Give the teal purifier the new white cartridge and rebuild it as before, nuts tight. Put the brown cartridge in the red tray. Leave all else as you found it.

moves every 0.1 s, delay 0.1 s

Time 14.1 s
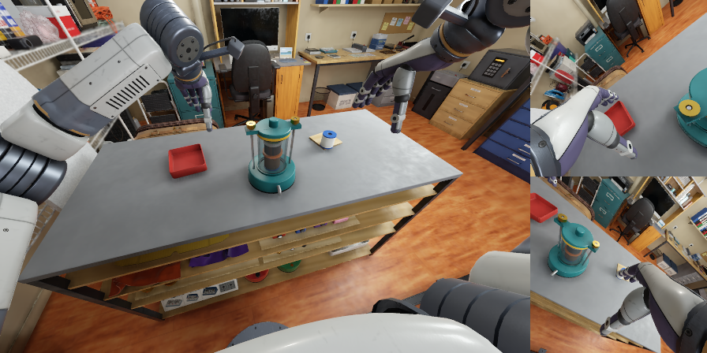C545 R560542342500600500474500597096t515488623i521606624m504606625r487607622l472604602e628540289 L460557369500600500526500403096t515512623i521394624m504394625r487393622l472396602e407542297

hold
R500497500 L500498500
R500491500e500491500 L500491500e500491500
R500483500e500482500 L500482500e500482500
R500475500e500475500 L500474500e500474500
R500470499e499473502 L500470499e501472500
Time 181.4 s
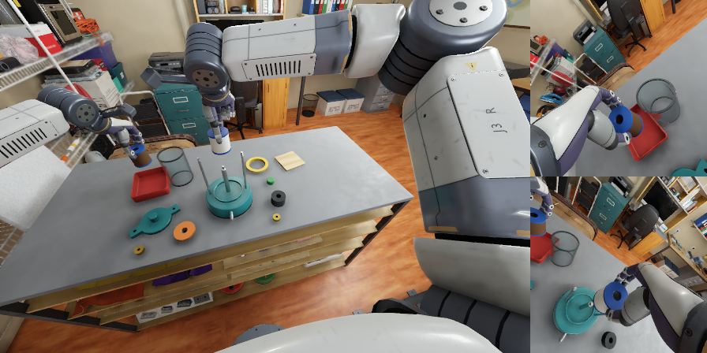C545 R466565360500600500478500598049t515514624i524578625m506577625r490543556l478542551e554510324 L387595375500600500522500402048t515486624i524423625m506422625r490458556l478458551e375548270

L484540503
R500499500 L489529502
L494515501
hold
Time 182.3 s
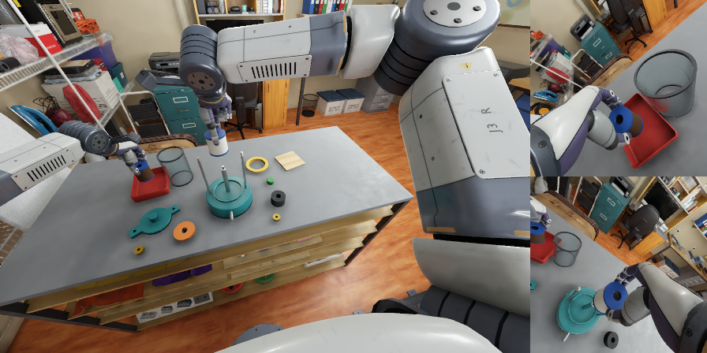C545 R465565360500600500478500598049t515514624i524578625m506577625r490543556l478542551e554510324 L381611376500600500522500402048t515486624i524423625m506422625r490458556l478458551e376554271

R502520499 L502518501501499499500e502505503
R503531499t500523496m500489497 L502528501501499499500e502510502
R502533500 L501530502e503513502
R501537500 L500528500e503513504
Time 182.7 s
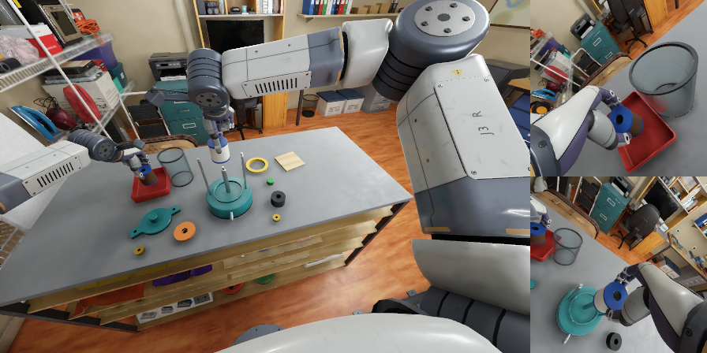C545 R466575360499600501478499598049t515514624i524577625m506577625r490543556l478542551e554513326 L381619377501600501523501403048t515486624i524423625m506422625r490458556l478458551e376557271

R500535500 L500517501
R500536499 L500509500
R500536499 L500503499
R500536500e494515506
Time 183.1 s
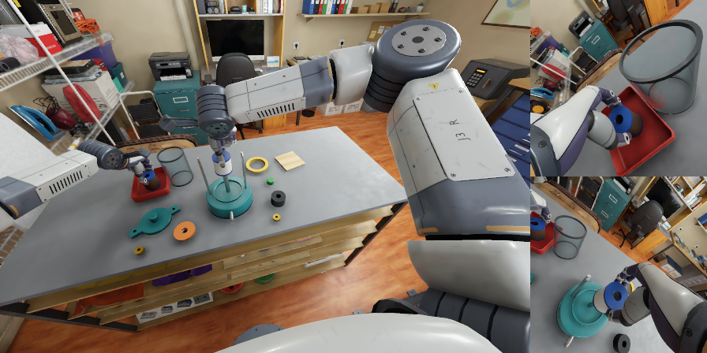C545 R466589360499600501478499598049t514514624i524577625m506577625r490543556l478542551e553520329 L381625377501600501523501403048t515486624i524424625m506422625r490458556l478458551e377560272

R500537500e494514505
R500536500
R500536500
R500534500
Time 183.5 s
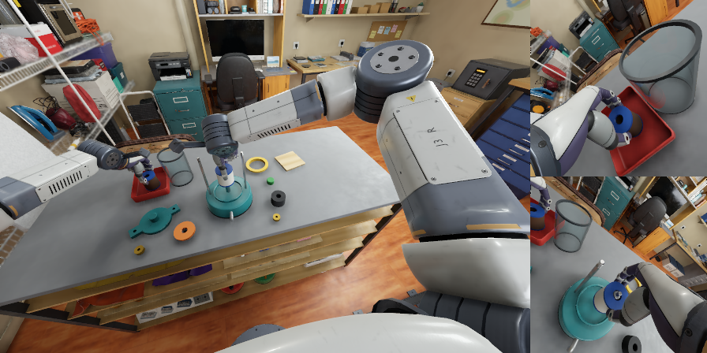C545 R466603360499600501478499598049t514514624i524577625m506577625r490543556l478542551e551526331 L381625377501600501523501403048t515486624i524424625m506422625r490458556l478458551e377560272

R501531500t502523496
R500522500
R500514500
R500507500
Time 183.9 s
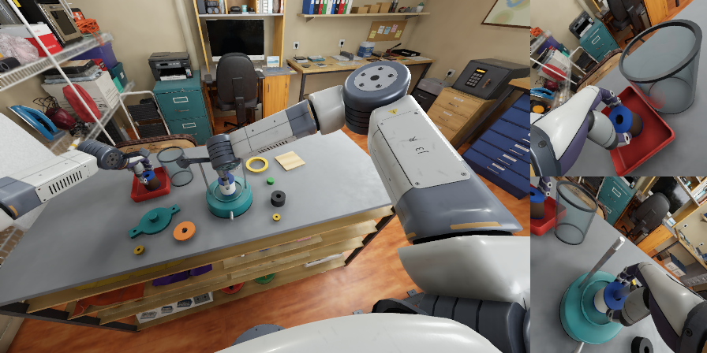C545 R466613360499600501478499598048t515514624i524577625m506577625r490543556l478542551e549532333 L381625377501600501523501403048t515486624i524424625m506422625r490458556l478458551e377560272

Re500499500
hold
hold
hold
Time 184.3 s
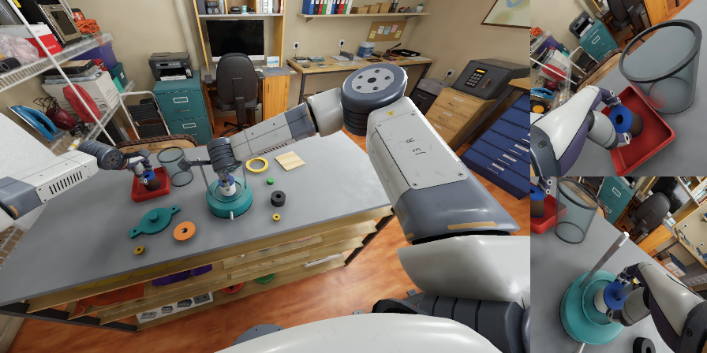C545 R466613360499600501478499598049t515513624i524577625m506577625r490543556l478542551e549532333 L381625377501600501523501403049t516487624i524423625m506422625r490458556l478458551e377560272

Rt501512499i499494499m500494499 Lt501489499i499506499m500506499
Rt499500500i500500501m500499500 Lt501500500i500500501m500501500
Rt500498500i500502500m500502500 Lt500502500i500498500m500498500
R500498500t500496500i500504500m500504500 L500498500t500504500i500496500m500496500
R500491500t500492500i500509500m500511500r500499502l500499501 L500491500t499509500i500488499m500489500r500501502l500501501
R500481500t500492500i499509500r500496504l501498505 L501481499t499515500i500483500m500485500r500503503l501503503
R500473500t500496500i499506500m500506500r500499505l500499504e505484496 L506472493t500510500i500488500m500489500r500501506l500501504
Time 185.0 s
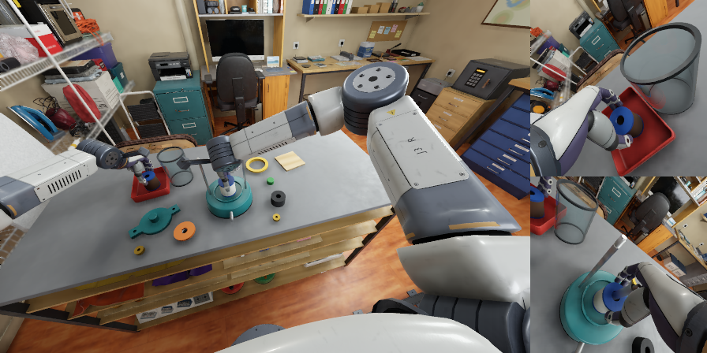C545 R466610360499600501478499598066t515506625i524586626m506586626r490542558l478540552e549531332 L381622377501600501523501403069t515496625i524412625m507412625r490459558l478459552e377559271

R501470500t500501500r500499503l501498504e505482495 L514471485t500504500r500501504l500501503
R500469499t500502500r500501505l500499504e505481494 L525483474r500500503l500500502
R500467500i500499500l501499504 L534498465r500500502l500500503
R500462500500498500500l500501503 L539508459499500500500r500500502
